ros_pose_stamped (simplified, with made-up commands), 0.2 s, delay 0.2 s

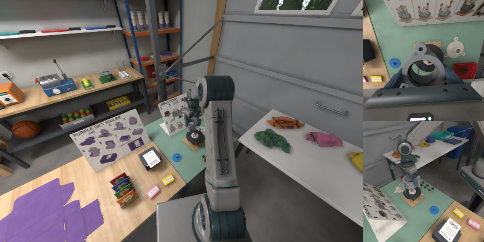R 621 -57 220, -1 0 -100, 47 -88 0, 95. Base. Camera 5 135 822, 72 -13 -68, -18 -98 0
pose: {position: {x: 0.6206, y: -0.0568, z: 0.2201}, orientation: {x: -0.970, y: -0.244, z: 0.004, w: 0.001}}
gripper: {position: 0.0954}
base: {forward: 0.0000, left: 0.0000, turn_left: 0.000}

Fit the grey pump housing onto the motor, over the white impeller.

pose: {position: {x: 0.6232, y: -0.0835, z: 0.2027}, orientation: {x: -0.970, y: -0.244, z: 0.002, w: -0.001}}
gripper: {position: 0.0854}
